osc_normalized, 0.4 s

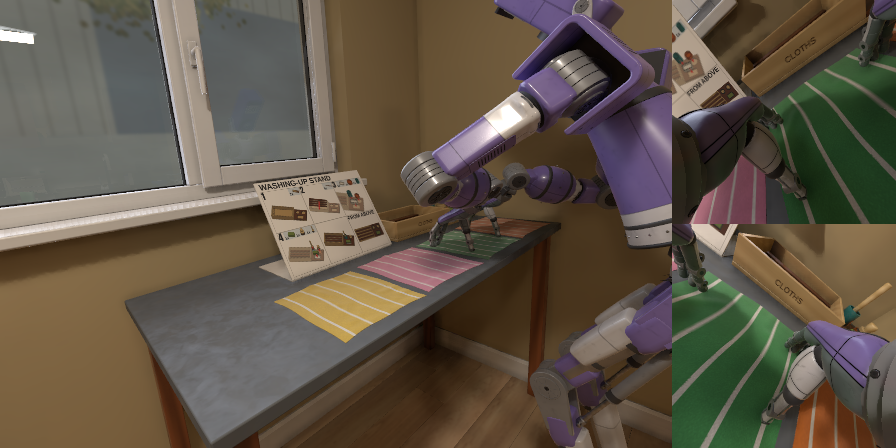R 406 -107 17, 1 0 -100, 100 6 1, 96, tips 15 -13 123, 21 106 124, 4 106 125, -13 106 122. L 393 83 17, 0 0 -100, -100 -6 0, 96, tips 15 12 123, 21 -106 124, 4 -106 125, -12 -107 122. Base. Camera -180 970 329, 78 -59 -21, -61 -79 -8

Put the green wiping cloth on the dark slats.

[0.001, 0.000, -0.009, 0.000, 0.000, 0.000, -1.00, -0.001, 0.022, 0.003, 0.000, -0.016, 0.003, -0.001, -0.008, -0.004, 0.000, 0.000, 0.000, 0.001, 0.001, -0.009, 0.000, 0.000, 0.000, -1.00, 0.000, -0.020, 0.005, 0.000, 0.007, 0.003, 0.000, 0.007, 0.000, 0.004, 0.006, 0.000, 0.000, 0.000, 0.000]
